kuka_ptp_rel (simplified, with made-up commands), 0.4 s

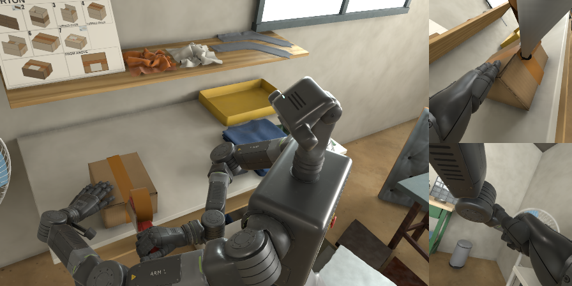R joints 59 5 -102 115 150 60 -81, 296 244 964, 33 70 -64, 53 42 74, 0, tips 68 93 80, 22 44 72, 5 40 70, -11 40 71, -28 47 81. L joints 59 26 -58 48 123 -62 -86, 590 108 848, 9 -44 -89, -18 88 -45, 29, tips 55 -104 74, 27 -143 97, 4 -153 102, -17 -144 98, -40 -123 85. Torso joints 309. Base. Camera -81 680 1805, 34 -72 -60, -86 -49 10

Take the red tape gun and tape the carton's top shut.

R: PTP_REL {A1 1.46, A2 2.02, A3 5.40, A4 3.04, A5 6.67, A6 -1.56, A7 3.06}
L: PTP_REL {A1 -0.11, A2 0.31, A3 -0.08, A4 0.86, A5 -0.30, A6 0.74, A7 0.41}
L: GRIP(26.0)
L: SET_index({index_x -0.1, index_y -1.2, index_z -0.6})
L: SET_ring({ring_x -0.7, ring_y -3.1, ring_z -3.3})
